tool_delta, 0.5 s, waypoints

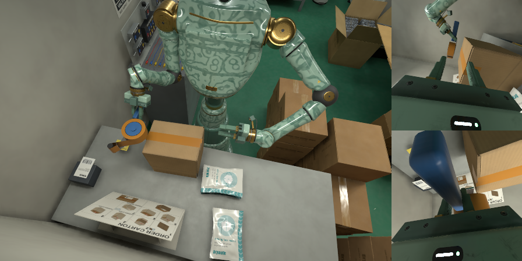R -298 814 526, -16 82 -55, 96 0 -27, 22. L 106 824 458, -98 -1 20, -1 100 -1, 50. Base. Camera 1148, -2 87 49, 100 2 0

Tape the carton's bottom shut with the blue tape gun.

R499500500500499500478 L500500500 B527429526
